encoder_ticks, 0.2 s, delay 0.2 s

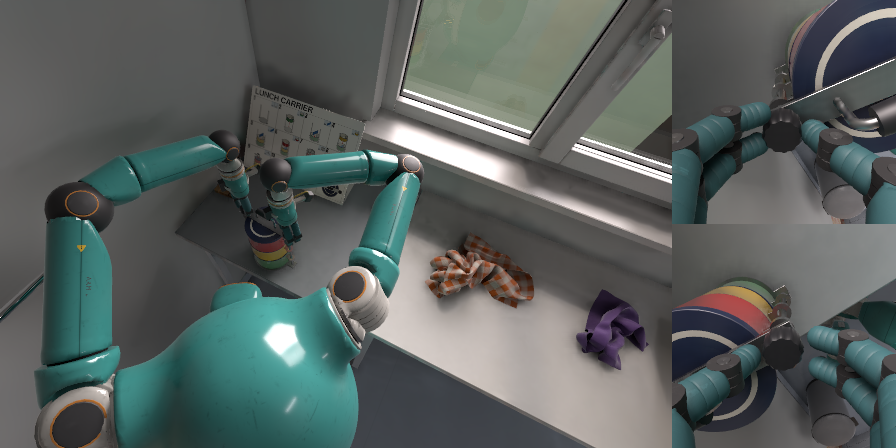R joints 80 68 -51 132 101 -99 -105, 320 -181 210, 0 0 -100, -99 -14 0, 31, tips 0 -24 145, 12 23 146, -12 24 147. L joints 125 18 -103 71 127 -73 74, 445 -101 209, -1 -1 -100, -99 -11 1, 20, tips 0 20 146, 12 -17 147, -12 -17 147. Torso joints 483. Base. Camera -151 -88 997, 47 -24 -85, -41 -91 4
2962,2820,1464,3548,3203,920,849,31,0,-24,145,12,23,146,-12,24,147,3472,2257,878,2855,3494,1223,2888,20,0,20,146,12,-17,147,-12,-17,147,483,0,0,2048

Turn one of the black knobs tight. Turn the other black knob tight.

2962,2820,1464,3547,3202,920,848,31,0,-24,145,12,24,146,-12,24,147,3472,2256,877,2852,3493,1222,2886,1,0,-6,137,12,2,142,-12,-1,144,483,0,0,2048
